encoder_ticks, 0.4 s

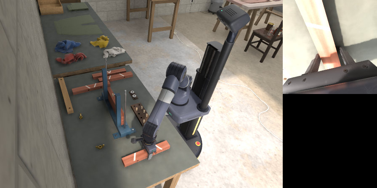R joints -37 53 68 0 59 36, 493 330 776, 0 0 -100, 2 -100 0, 60. Torso joints 400. Base. Camera 841 846 1789, -35 -66 -67, -91 41 7
1624,2648,2827,2048,2716,2456,60,400,0,0,2048

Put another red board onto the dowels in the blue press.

1624,2647,2827,2047,2717,2456,35,400,0,0,2048
